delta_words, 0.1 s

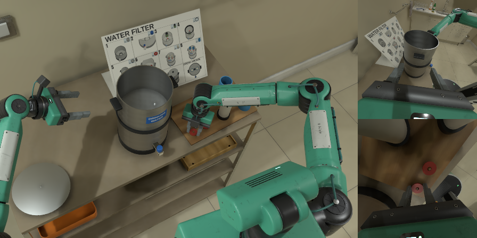R 193 1345 821, -4 100 -9, 94 0 -33, 31. L -202 1044 712, 76 47 45, 51 0 -86, 72. Base. Camera 1374, 8 84 54, 100 -10 0

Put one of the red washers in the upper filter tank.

R up 10 close 30 L right 0 B500500500
